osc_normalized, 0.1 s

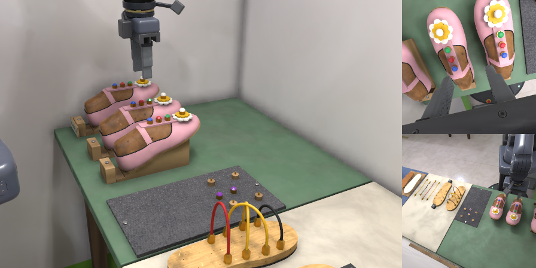R 487 -39 218, 1 0 -100, -28 -96 0, 49. Camera -65 -781 508, 64 63 -44, 71 -70 2

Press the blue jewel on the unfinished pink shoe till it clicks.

[0.003, -0.062, 0.049, 0.000, 0.000, 0.000, -0.54]
